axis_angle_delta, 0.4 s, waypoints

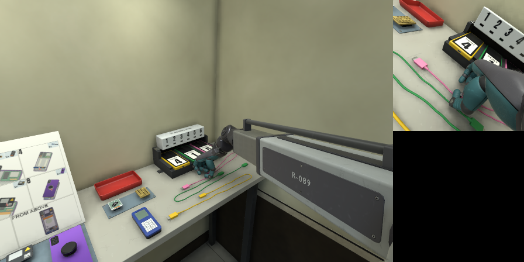R 722 -29 757, -13 15 -98, 89 45 -5, 5, tips 18 30 104, 18 65 105, 6 36 86, -8 31 78, -18 33 70. Base. Camera 54 288 1253, 86 -37 -36, -40 -92 -1

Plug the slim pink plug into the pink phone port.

position: -0.9 -1.5 -0.2; rotation: 0.65 0.56 -0.51 0.1; gripper: 0.6; thumb: 0.0 0.0 0.0; index: 0.0 0.0 0.0; middle: 0.0 0.0 0.0; ring: -0.1 0.0 -0.1; little: 0.0 0.0 0.0
base: 0.0 0.0 0.0
